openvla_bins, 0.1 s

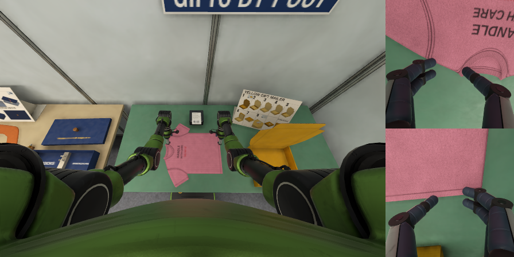R 203 83 1016, 0 45 89, 1 -89 45, 43, tips 0 -29 144, 12 30 145, -12 30 145. L -183 80 1018, 0 45 89, -1 89 -45, 46, tips 0 31 145, 12 -32 146, -12 -32 146. Base. Head 0 62. Camera 993, 0 -47 -88

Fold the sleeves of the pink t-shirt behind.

128 128 128 127 128 128 101 128 128 128 128 128 128 128 128 128 128 128 128 127 128 128 102 128 128 128 128 128 128 128 128 128 128 128 128 128 128
